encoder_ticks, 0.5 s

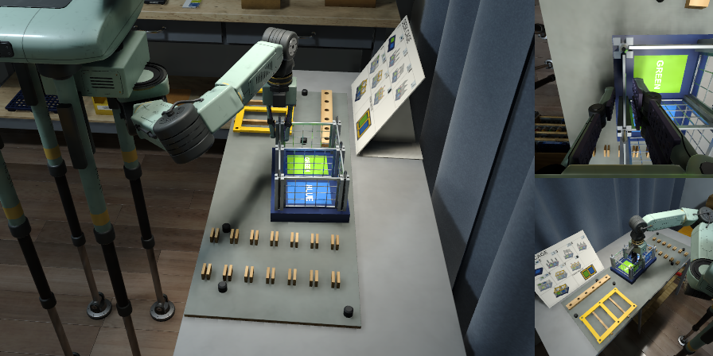R joints 65 110 -67 126 -61 95 -26, 569 27 968, 2 0 -100, 100 5 2, 23. Torso joints 609. Base. Camera 636 -1171 1767, -6 78 -62, 100 8 0
2786,3297,1284,3485,1350,3130,1753,23,609,0,0,2048

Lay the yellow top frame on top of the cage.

2650,3354,1332,3428,1420,3162,2129,37,609,0,0,2048
